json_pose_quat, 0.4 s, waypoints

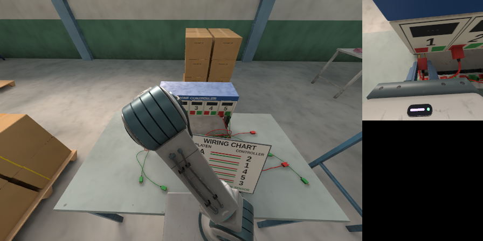R 587 275 233, 59 -1 -80, -2 -100 0, 24. Base. Camera 5 151 767, 71 1 -70, 1 -100 0
{"arm": {"position": [0.587, 0.275, 0.233], "rotation": [0.003, 0.950, -0.007, 0.313], "gripper": 0.024}, "base": [0.000, 0.000, 0.000]}

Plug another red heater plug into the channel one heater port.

{"arm": {"position": [0.595, 0.275, 0.234], "rotation": [0.003, 0.949, -0.007, 0.314], "gripper": 0.000}}
